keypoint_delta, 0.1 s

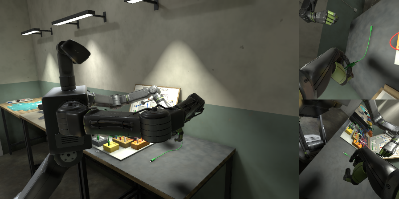R 95 388 873, 0 100 1, -71 -1 71, 12, tips 17 28 106, 17 66 108, 6 43 74, -10 40 67, -21 39 59. L 107 406 1205, 42 91 5, -14 1 99, 1, tips 17 -35 106, 19 -56 108, 7 -45 63, -10 -43 56, -22 -41 51. Base. Camera 564, -1 21 98, 100 4 0

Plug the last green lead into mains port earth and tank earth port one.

R500500500503500497497500503t500500500i500500500m500501500r500500500l500500500 L500499500501500495500500504t501492496i502511493m500501501r500500500l500500500 B500500500
